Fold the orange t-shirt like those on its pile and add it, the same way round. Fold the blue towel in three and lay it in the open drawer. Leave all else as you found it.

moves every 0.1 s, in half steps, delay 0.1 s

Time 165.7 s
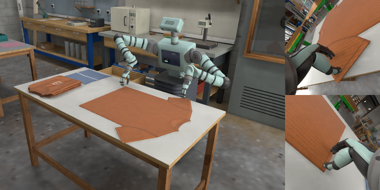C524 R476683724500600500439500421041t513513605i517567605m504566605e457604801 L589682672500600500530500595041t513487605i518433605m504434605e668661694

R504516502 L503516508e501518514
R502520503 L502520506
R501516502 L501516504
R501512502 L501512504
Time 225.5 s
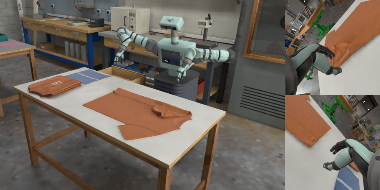C524 R462645742500600500439500421042t512512605i518567605m503567605e461595834 L576644656500600500561500579042t513488605i518433605m504433605e665606684

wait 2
B500502500
B500507500
B499513499
B499520499
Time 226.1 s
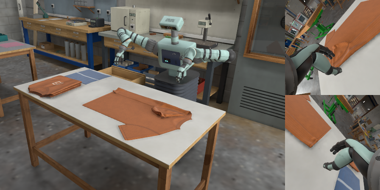C524 R463645741500600500439500421042t512512605i518567605m503567605e462595833 L577644655500600500561500579042t513488605i518433605m504433605e666606683

B499528500
B499535500
L505500496 B498541499
B498546499
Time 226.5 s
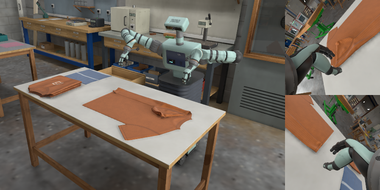C524 R475645734500600500439500421042t512512605i518567605m503567605e471595827 L588644647500600500561500579042t513488605i518433605m504433605e675606676

B498551499
B498557499
B498561499
B498564499
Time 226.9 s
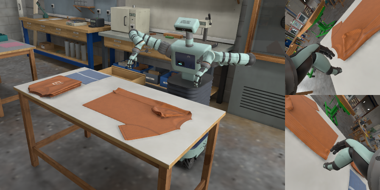C524 R493645721500600500439500421042t512512605i518567605m503567605e490595815 L606644634500600500561500579042t513488605i518433605m504433605e693607663

B497567499
B497569499
B497571499
B497571499
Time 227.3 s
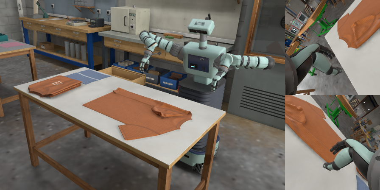C524 R518645704500600500438500421042t512512605i518567605m503567605e514595798 L630644616500600500562500579042t513488605i518433605m504433605e716607645

B497571498
B498570498
B498568499
B497566499
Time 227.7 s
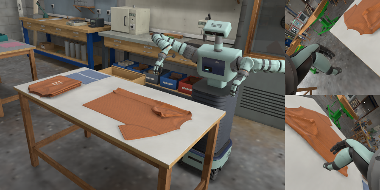C524 R543644686500600500438500421042t512512605i518567605m503567605e539595780 L655645598500600500562500578042t513488605i518433605m504433605e741607627

B497563499
B498560499
B498555499
B498550499
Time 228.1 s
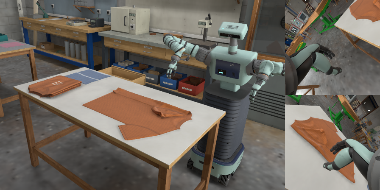C524 R565644670500600500438500422042t512512605i518567605m503567605e562595764 L677645582500600500562500578042t513488605i518433605m504433605e764607610

B498545499
B498539499
B499532500
B499526500
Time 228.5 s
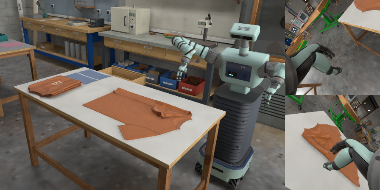C524 R581644659500600500438500422042t512512605i518567605m503567605e579595753 L692645571500600500562500578042t513488605i518433605m504433605e779607598

B499519500
B500511500
B500505499
B500503496
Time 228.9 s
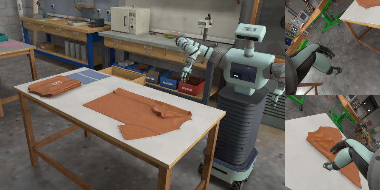C524 R586644655500600500438500422042t512512605i518567605m503567605e586595748 L698645566499600500562500578042t513488605i518433605m504433605e786607593

B500506491
B500511484
B500516477
B501521470
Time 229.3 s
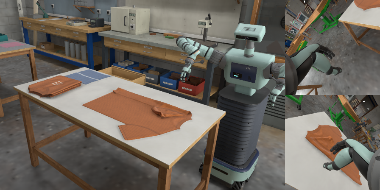C524 R586645658500600500435500424042t512512605i518567605m503567605e589595749 L694644566500600500565500576042t513488605i518433605m504433605e786607589

B501526464
B501530458
B501534452
B502538446
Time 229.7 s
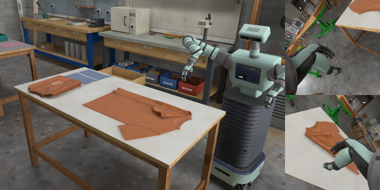C524 R590645665500600500426500432042t512512605i518567605m503567605e602595755 L687644561500600500574500568042t513488605i518433605m504433605e780607575

B502542441
B502545437
B503548433
B504551429
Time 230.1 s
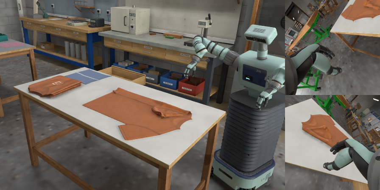C524 R598645676500600500415500447042t512512605i518567605m503567605e625595762 L674644556500600500585500553042t513488605i518433605m504433605e768607553

B504553425
B504554422
B504556420
B504558419
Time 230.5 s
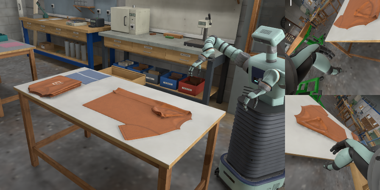C524 R610645688500600500405500468042t512512605i518567605m503567605e656595765 L655645553500600500595500532042t513488605i518433605m504433605e747607529

B504559418
L502498498 B504559417
B505559417
B505559417
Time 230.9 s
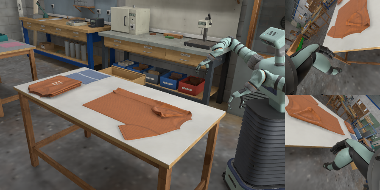C524 R626644696500600500400500493042t512512605i518567605m503567605e689595760 L636644554500600500600500507042t513488605i518433605m504433605e719607508

B504558418
B504556421
B504554423
B504553426
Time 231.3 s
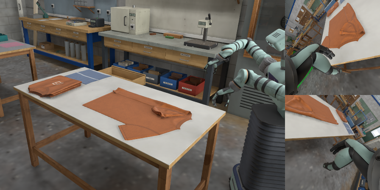C524 R643644701500600500402500518042t512512605i518567605m503567605e720595746 L617644561500600500598500482042t513488605i518433605m504433605e686607495

B503551429
B503548432
B503545437
B502541442
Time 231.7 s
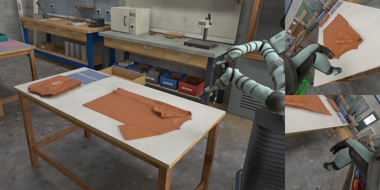C524 R658644701500600500408500539042t512512605i518567605m503567605e744595729 L603645570500600500592500461042t513488605i518433605m504433605e655607491

B502537447
B502534452
B501530458
B501526464
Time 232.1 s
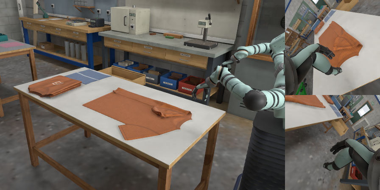C524 R669645700500600500415500553042t512512605i518567605m503567605e759595712 L594645579500600500585500447042t513488605i518433605m504433605e632607493

B501521470
B500516477
B500512484
B500507490
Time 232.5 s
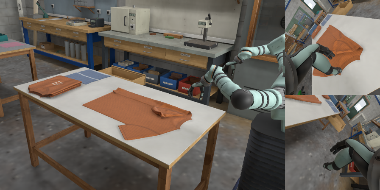C524 R674645698500600500420500560042t512512605i518567605m503567605e766595702 L589645583500600500580500440042t513488605i518433605m504433605e619607495

B500503496
B500504500
B500509501
B500516500
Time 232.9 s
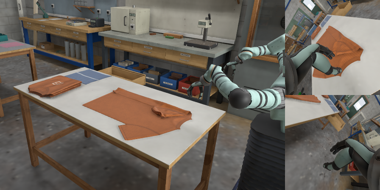C524 R675645697500600500421500561042t512512605i518567605m503567605e767595699 L589644584500600500579500439042t513488605i518433605m504433605e616607495

B500522500
B500528500
B500534501
B500539501
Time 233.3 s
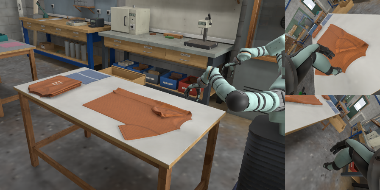C524 R668645689500600500421500561042t512512605i518567605m503567605e761595692 L582644575500600500579500439042t513488605i518433605m504433605e611606488

B500544500
B500549500
B500554500
B500558500
